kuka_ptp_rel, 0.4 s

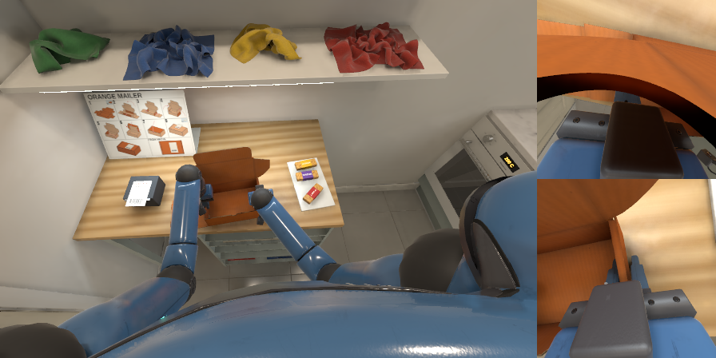R joints -25 2 89 -17 -63 31, 526 -69 23, 53 -4 -85, -5 -100 2, 19. L joints -8 14 84 0 -97 5, 516 157 44, 1 0 -100, -4 -100 0, 3. Torso joints 823. Base. Camera 91 -14 854, 52 -11 -85, -21 -98 0

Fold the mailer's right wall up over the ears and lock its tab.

R: PTP_REL {A1 -0.92, A2 -0.65, A3 5.58, A4 0.41, A5 -4.72, A6 -1.14}
R: GRIP(0.2)
L: PTP_REL {A1 -0.04, A2 -0.61, A3 1.01, A4 -0.02, A5 -0.19, A6 0.04}
L: GRIP(0.0)
SET_torso({t1 1.0})
